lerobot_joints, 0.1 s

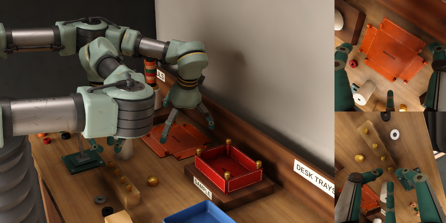R joints 82 0 -88 98 -135 114 110, 399 94 108, 0 0 -100, -65 76 0, 32, tips 0 -27 147, 20 12 147, -20 12 147. L joints 84 15 -96 49 -138 114 -20, 631 217 66, -7 29 -96, 94 -30 -15, 142, tips 0 93 140, 80 -46 140, -81 -47 140. Torso joints 360. Base. Camera 275 -928 686, 24 87 -43, 96 -29 -4
{"right_j1.pos": 82.2, "right_j2.pos": -0.2, "right_j3.pos": -88.0, "right_j4.pos": 98.0, "right_j5.pos": -135.3, "right_j6.pos": 114.2, "right_j7.pos": 110.0, "right_grip.pos": 23, "right_thumb_x.pos": 0.0, "right_thumb_y.pos": -27.3, "right_thumb_z.pos": 146.8, "right_index_x.pos": 19.5, "right_index_y.pos": 11.5, "right_index_z.pos": 147.1, "right_middle_x.pos": -19.6, "right_middle_y.pos": 11.5, "right_middle_z.pos": 147.1, "left_j1.pos": 84.0, "left_j2.pos": 14.6, "left_j3.pos": -96.4, "left_j4.pos": 49.2, "left_j5.pos": -138.3, "left_j6.pos": 113.5, "left_j7.pos": -20.4, "left_grip.pos": 100, "left_thumb_x.pos": 0.0, "left_thumb_y.pos": 93.3, "left_thumb_z.pos": 140.1, "left_index_x.pos": 80.0, "left_index_y.pos": -46.1, "left_index_z.pos": 140.1, "left_middle_x.pos": -80.7, "left_middle_y.pos": -46.5, "left_middle_z.pos": 139.9, "t1.pos": 360.0, "forward.pos": 0.0, "left.pos": 0.0, "turn_left.pos": 0.0}

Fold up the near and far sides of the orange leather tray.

{"right_j1.pos": 81.0, "right_j2.pos": -0.8, "right_j3.pos": -88.9, "right_j4.pos": 97.0, "right_j5.pos": -136.0, "right_j6.pos": 113.0, "right_j7.pos": 109.6, "right_grip.pos": 16, "right_thumb_x.pos": 0.0, "right_thumb_y.pos": -23.3, "right_thumb_z.pos": 144.8, "right_index_x.pos": 11.5, "right_index_y.pos": 6.5, "right_index_z.pos": 144.1, "right_middle_x.pos": -11.6, "right_middle_y.pos": 6.5, "right_middle_z.pos": 144.1, "left_j1.pos": 82.6, "left_j2.pos": 14.3, "left_j3.pos": -96.0, "left_j4.pos": 48.5, "left_j5.pos": -138.5, "left_j6.pos": 111.8, "left_j7.pos": -19.7, "left_grip.pos": 100, "left_thumb_x.pos": 0.0, "left_thumb_y.pos": 92.6, "left_thumb_z.pos": 140.1, "left_index_x.pos": 80.1, "left_index_y.pos": -46.0, "left_index_z.pos": 139.7, "left_middle_x.pos": -80.9, "left_middle_y.pos": -46.8, "left_middle_z.pos": 139.7, "t1.pos": 360.0, "forward.pos": 0.1, "left.pos": -0.1, "turn_left.pos": 0.0}
